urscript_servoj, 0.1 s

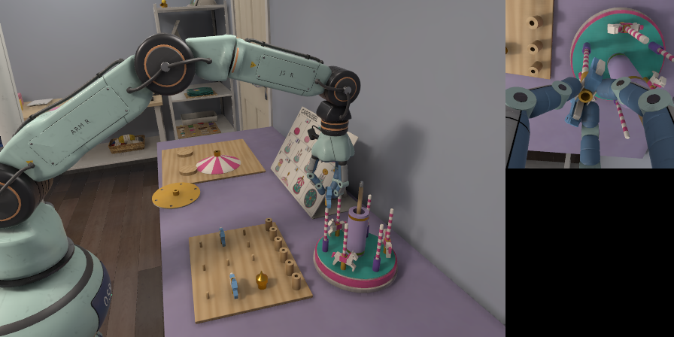R joints 3 47 56 2 72 20, 645 -27 225, 0 3 -100, 92 -40 -1, 17, tips 0 -18 147, 13 8 147, -14 8 147. Torso joints 304. Base. Camera 289 -650 616, 23 88 -42, 96 -28 -5
servoj([0.0529, 0.8203, 0.9718, 0.0339, 1.2503, 0.3452])
rq_move(225)
set_thumb([0.000, -0.018, 0.147])
set_index([0.013, 0.008, 0.147])
set_middle([-0.014, 0.008, 0.147])
set_torso([0.304])
set_base([0.000, 0.000, 0.0000])

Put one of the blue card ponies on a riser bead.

servoj([0.0552, 0.8343, 0.9750, 0.0423, 1.2378, 0.3395])
rq_move(251)
set_thumb([0.000, -0.015, 0.146])
set_index([0.011, 0.006, 0.146])
set_middle([-0.013, 0.008, 0.146])
